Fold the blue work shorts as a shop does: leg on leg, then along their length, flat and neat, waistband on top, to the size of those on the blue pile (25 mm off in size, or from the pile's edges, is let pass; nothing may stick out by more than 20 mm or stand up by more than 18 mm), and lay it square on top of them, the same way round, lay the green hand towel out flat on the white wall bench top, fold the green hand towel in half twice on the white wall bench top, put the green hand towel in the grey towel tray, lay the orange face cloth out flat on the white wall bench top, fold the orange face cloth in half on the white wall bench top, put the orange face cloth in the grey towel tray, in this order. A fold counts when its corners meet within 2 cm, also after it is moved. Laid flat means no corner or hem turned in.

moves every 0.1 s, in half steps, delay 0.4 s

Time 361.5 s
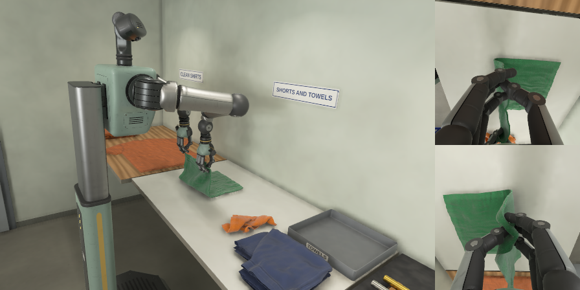C518 R492644597504600503416505445001t500497641i523503643m500516647r477501643e522548536 L459636646504600503583495555000t500496640i523506642m500486650r477504643e404540688

R476500485 L474498484 B514499500
R476500485 L476500485 B513499500
R477498487 L477500487 B512498500
R477498487 L475498487 B512498500
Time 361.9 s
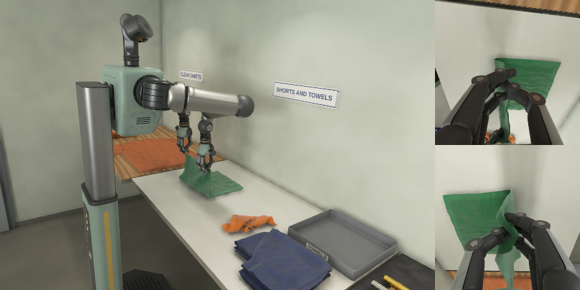C518 R492644597504600503416505445001t500497641i523503643m500516647r477501643e529550540 L459636646504600503583495555000t500496640i523506642m500486650r477504643e409540693

R479500486 L479496486 B511499500
R479500488 L481498487 B510499500
R482498491 L484500492 B509499500
R484498490 L484498492 B508499500
